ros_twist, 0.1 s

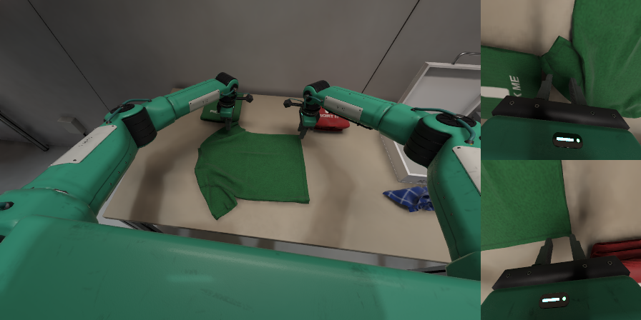R 741 -179 852, 0 0 -100, 100 6 0, 35. L 753 151 847, 0 0 -100, -100 -1 0, 35. Base. Head 8 55. Camera 129 10 1475, 56 8 -82, 14 -99 0

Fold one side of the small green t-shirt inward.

right_twist: {linear: {x: 0.010, y: 0.005, z: -0.068}, angular: {x: 0.00, y: 0.00, z: 0.00}}
right_gripper: {position: 0.035}
left_twist: {linear: {x: 0.002, y: -0.002, z: -0.058}, angular: {x: 0.00, y: 0.00, z: 0.00}}
left_gripper: {position: 0.035}
cmd_vel: {linear: {x: 0.000, y: 0.000}, angular: {z: 0.00}}
head: {pan: 0.00, tilt: 0.00}
